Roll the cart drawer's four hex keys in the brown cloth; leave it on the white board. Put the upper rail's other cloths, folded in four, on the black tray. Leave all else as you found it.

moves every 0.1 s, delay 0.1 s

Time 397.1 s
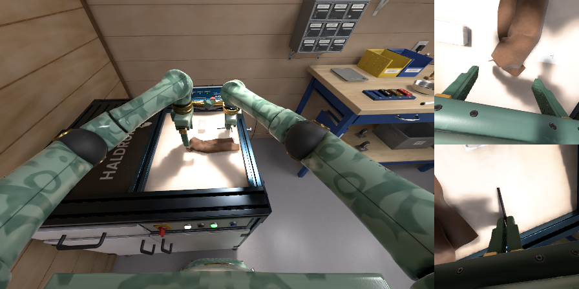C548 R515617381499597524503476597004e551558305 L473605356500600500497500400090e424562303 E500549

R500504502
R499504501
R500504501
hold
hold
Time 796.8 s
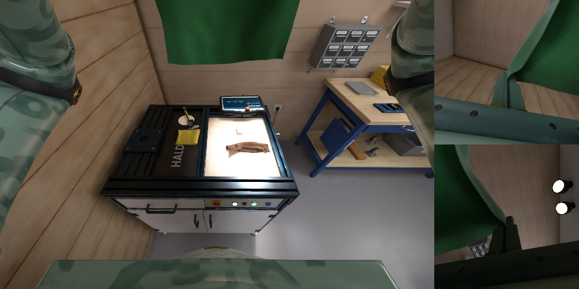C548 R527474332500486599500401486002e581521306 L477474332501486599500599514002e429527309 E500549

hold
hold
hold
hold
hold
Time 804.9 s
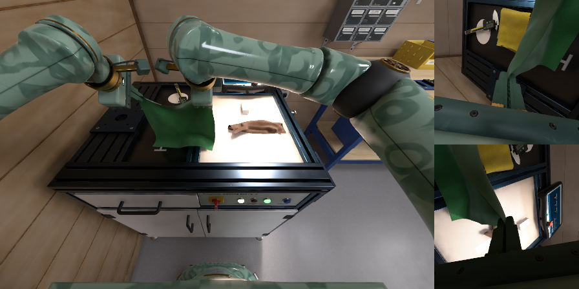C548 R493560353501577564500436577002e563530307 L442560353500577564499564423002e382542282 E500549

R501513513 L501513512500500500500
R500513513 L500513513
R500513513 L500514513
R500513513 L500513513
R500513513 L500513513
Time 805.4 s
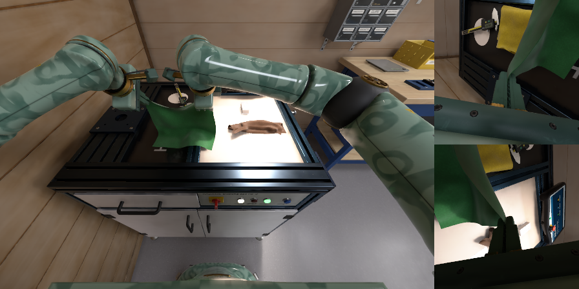C548 R493568361501577564500436577002e562537307 L442568360500577564499564423002e385546284 E500549

R500512512 L500512512
R500507507 L500507507
hold
L500499498
hold
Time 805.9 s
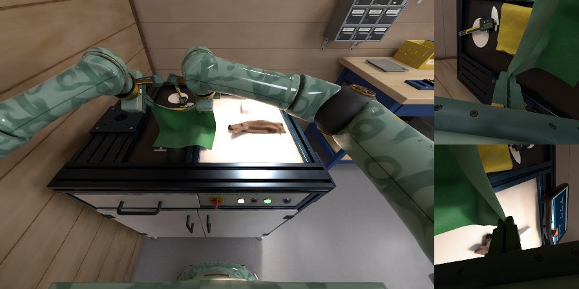C548 R493573366501577564500436577002e561540307 L442573365500577564499564423002e387549285 E500549

hold
R500500500 L500500500
R500500499
R500505496 L500505498
R501512493500501501500 L500512495500501500500
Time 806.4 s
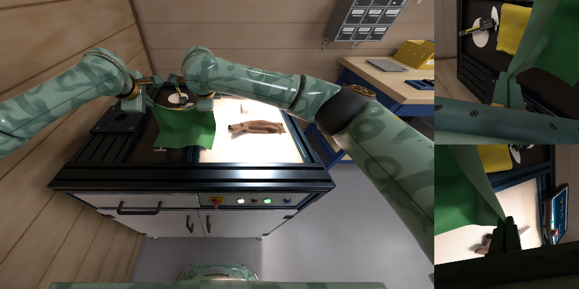C548 R493573366501577564500436577002e561540307 L442573365500577564499564423002e387549285 E500549

R500516491 L500516494500502500500
R500516490500501500500 L501516494
R500513489 L500513492500501500500
R500510488499502500500 L499509491499501500500
R500507488 L500507490499501500500
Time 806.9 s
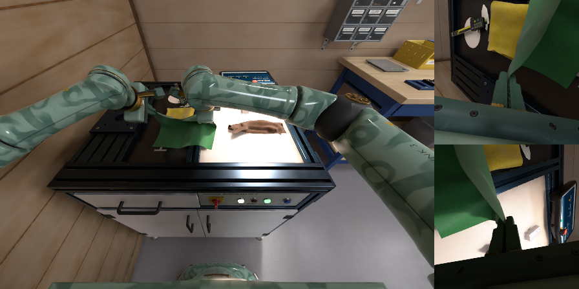C548 R493581361501576564502436576002e562544307 L442581362502577564498564423002e385553282 E500549

R500507487499501500500 L500506490499502500500
R501507487 L500507490
R500507488499501500500 L500507490499501500500
R500509489499502500500 L500508490499501500500
R500511489 L500510491499501500500
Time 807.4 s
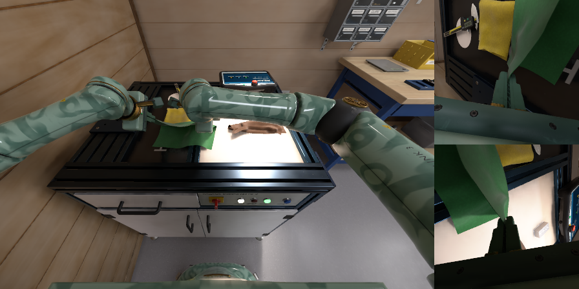C548 R493585354503577563504437577002e563546307 L441585357503578563496563423002e382554279 E500549

R500511489499501500500 L500511491499501500500
R501511489 L500511491499501500500
R500511489499501500500 L500511491499501500500
R500511489 L500511491
R500511491499501500500 L499511493
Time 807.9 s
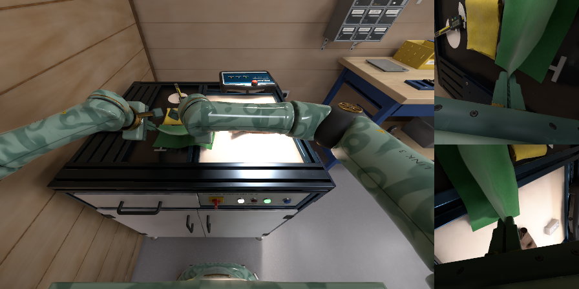C548 R493591349504578562506437578002e563549306 L441591352504579562494562422002e380556276 E500549

R500511494 L500512495499501500500
R500512496499500500500 L501512496
R500512496498500500500 L500511496499500500500
R500511496 L500511496
R500511496 L500511496499500500500
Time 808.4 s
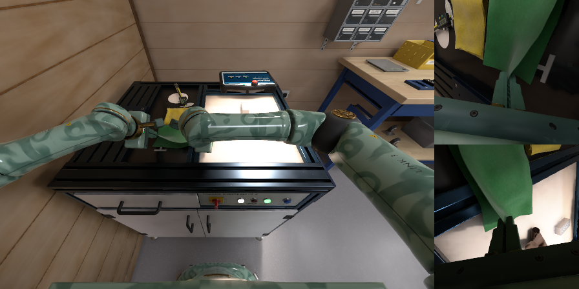C548 R493598345505579561506439579002e563553306 L441598350505579561494561421002e380559274 E500549

R500507497 L500507497
hold
R500500500
hold
hold
R501502500 L501504500
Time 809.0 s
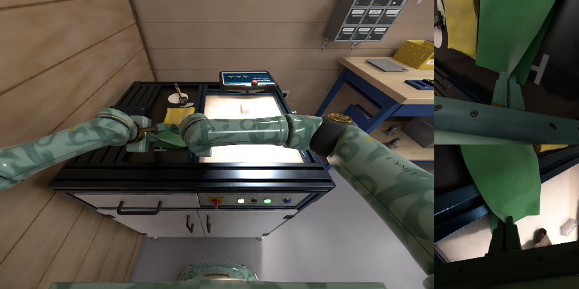C548 R493601345505579560506439579002e563555305 L441601349505580560494560420002e380560273 E500549

R502504500500500500507 L501507500500500500507
R502503501 L501504501
R501499502500500500506 L501499502500500500505
R500497503 L500497502
R500497503500500500506 L500497503500500500507
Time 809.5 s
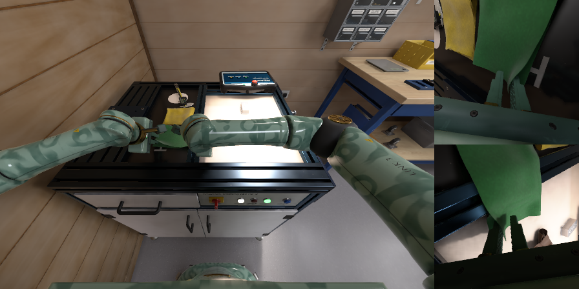C548 R493602345505580560506439579014e563555305 L442603350505580560494560420013e380561274 E500549

R500497503 L500497503
R500497502 L500498501
R500497496 L500496496
R500496490 L500496491
R500496488 L499496489
